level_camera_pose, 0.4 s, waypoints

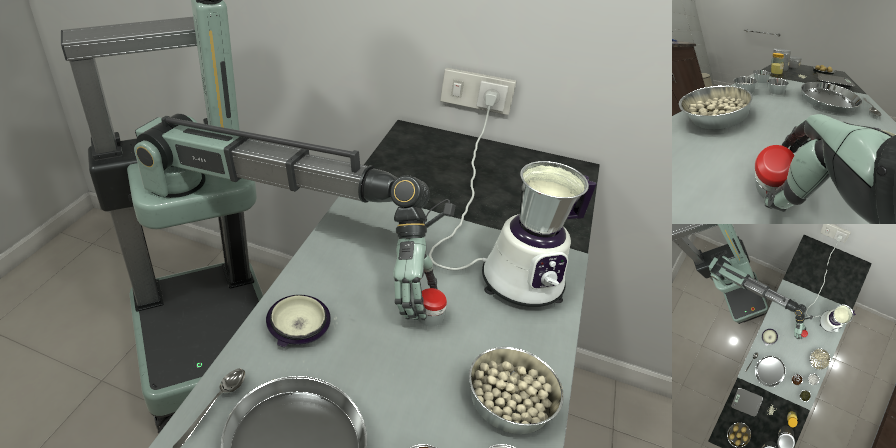R 212 869 826, 39 90 -20, -46 0 -89, 69, tips 15 9 126, 21 92 127, 4 94 125, -12 97 122. Camera 914, 1 63 78, 100 -2 0
R553717457539590480454500411069t500500500i500500500m500500500r500500500

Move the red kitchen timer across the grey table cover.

R555722456539590480454500411084t500489499i500506499m500502500
